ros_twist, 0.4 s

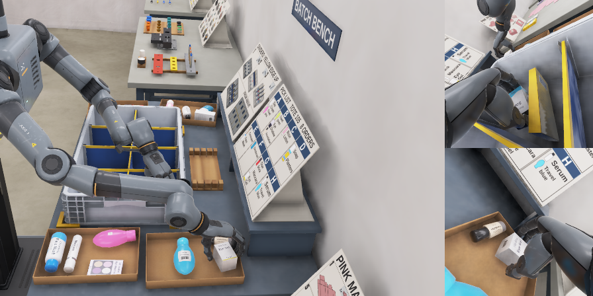R 741 -462 45, 21 -11 -97, 94 29 17, 63, tips 16 7 124, 27 86 125, 6 86 125, -16 87 121. L 545 -195 54, 7 -11 -99, -60 79 -13, 59, tips 16 -10 124, 27 -85 125, 6 -86 125, -16 -84 121. Base. Camera 560 -1372 972, 14 84 -52, 99 -10 9

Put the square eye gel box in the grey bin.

right_twist: {linear: {x: 0.000, y: 0.001, z: -0.009}, angular: {x: 0.00, y: 0.00, z: 0.00}}
right_gripper: {position: 0.063}
right_thumb: {thumb_x: 0.000, thumb_y: 0.000, thumb_z: 0.000}
right_index: {index_x: 0.000, index_y: 0.000, index_z: 0.000}
right_middle: {middle_x: 0.000, middle_y: 0.000, middle_z: 0.000}
right_ring: {ring_x: 0.000, ring_y: 0.000, ring_z: 0.000}
left_twist: {linear: {x: 0.002, y: 0.001, z: -0.055}, angular: {x: 0.00, y: 0.00, z: 0.00}}
left_gripper: {position: 0.044}
left_thumb: {thumb_x: 0.000, thumb_y: 0.000, thumb_z: 0.000}
left_index: {index_x: 0.000, index_y: 0.000, index_z: 0.000}
left_middle: {middle_x: 0.000, middle_y: 0.000, middle_z: 0.000}
left_ring: {ring_x: 0.000, ring_y: 0.000, ring_z: 0.000}
cmd_vel: {linear: {x: 0.000, y: 0.000}, angular: {z: 0.000}}
